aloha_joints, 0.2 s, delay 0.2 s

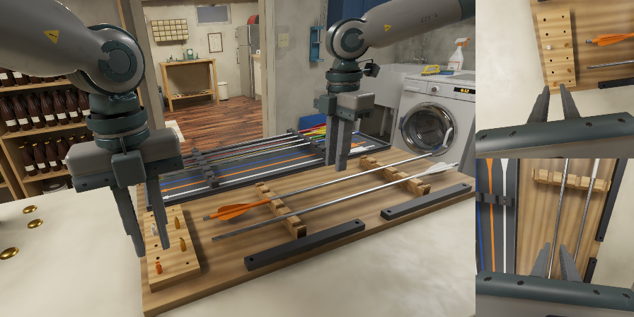R joints 119 54 -126 111 -79 74 153, 554 -344 93, 0 0 -100, -98 21 0, 23. L joints 119 21 -123 110 -70 62 63, 546 84 100, 0 0 -100, -21 -98 0, 24. Torso joints 712. Base. Camera 202 128 373, 78 -47 -42, -54 -84 -7
[2.074, 0.375, -2.155, 1.920, -1.215, 1.078, 1.104, 0.19, 2.079, 0.949, -2.196, 1.946, -1.370, 1.283, 2.663, 0.18, 0.712, 0.000, 0.000, 0.000]

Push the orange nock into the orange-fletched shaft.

[2.058, 0.370, -2.165, 1.923, -1.235, 1.063, 1.116, 0.19, 2.057, 0.946, -2.200, 1.943, -1.382, 1.269, 2.664, 0.18, 0.712, 0.000, 0.000, 0.000]
